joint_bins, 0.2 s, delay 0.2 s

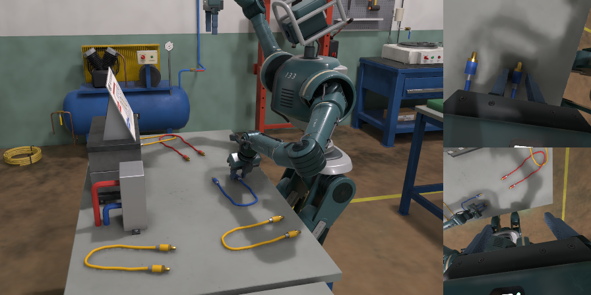R joints -14 147 52 81 146 -113 38, 347 -231 1368, 0 0 -100, 0 -100 0, 110. L joints 63 53 -93 132 61 -51 1, 309 69 868, 8 -51 -86, -99 -16 0, 36. Torso joints 412. Base. Camera 688 1404 1517, -21 -91 -36, -97 23 1

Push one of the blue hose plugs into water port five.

128 128 128 128 128 128 128 255 127 128 128 129 125 128 129 19 128 128 128 128
